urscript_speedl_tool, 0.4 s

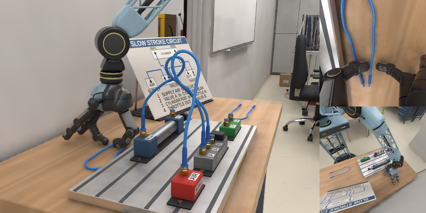R -135 318 838, -5 100 2, -92 -5 39, 15, tips 0 -20 157, 30 124 157, 0 18 160, -30 122 160. Base. Camera 319, 0 24 97, 100 0 0

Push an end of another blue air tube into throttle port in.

speedl(in_tool([0.001, 0.002, -0.007, 0.00, 0.00, 0.00]), a=5)
rq_move(229)
set_thumb([0.000, 0.000, 0.000])
set_index([0.000, 0.000, 0.000])
set_middle([0.000, 0.000, 0.000])
set_ring([0.000, 0.000, 0.000])
set_base([0.000, 0.000, 0.000])
